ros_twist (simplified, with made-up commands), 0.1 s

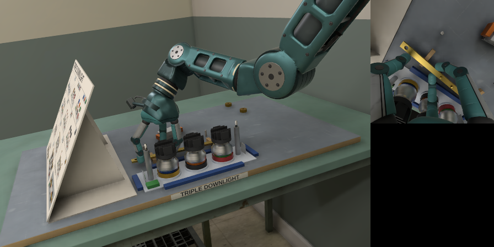R 443 344 858, 2 9 -100, 32 -94 -8, 44, tips 0 -59 152, 14 8 153, -14 8 153. Base. Camera -315 391 1219, 92 -14 -36, -19 -97 -11

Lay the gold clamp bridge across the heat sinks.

twist: {linear: {x: 0.000, y: 0.000, z: 0.000}, angular: {x: 0.00, y: 0.00, z: 0.00}}
gripper: {position: 0.029}
thumb: {thumb_x: 0.000, thumb_y: 0.000, thumb_z: 0.000}
index: {index_x: -0.019, index_y: -0.011, index_z: -0.006}
middle: {middle_x: 0.000, middle_y: 0.000, middle_z: 0.000}
cmd_vel: {linear: {x: 0.000, y: 0.000}, angular: {z: 0.00}}
